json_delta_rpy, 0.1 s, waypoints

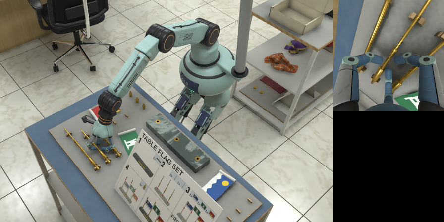R 711 124 868, 35 1 -94, -94 0 -35, 28, tips 0 -22 133, 19 11 132, -19 11 132. Base. Camera 1117 1021 2137, -45 -51 -73, -76 65 2

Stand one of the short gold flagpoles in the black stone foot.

{"arm": {"position": {"x": 1.6, "y": -0.1, "z": -5.5}, "thumb": {"thumb_x": 0.0, "thumb_y": -0.3, "thumb_z": -0.2}, "index": {"index_x": -0.5, "index_y": -0.1, "index_z": 0.3}, "middle": {"middle_x": 0.5, "middle_y": -0.1, "middle_z": 0.3}}, "base": {"forward": 0.5, "left": -0.5, "turn_left": 0.0}}
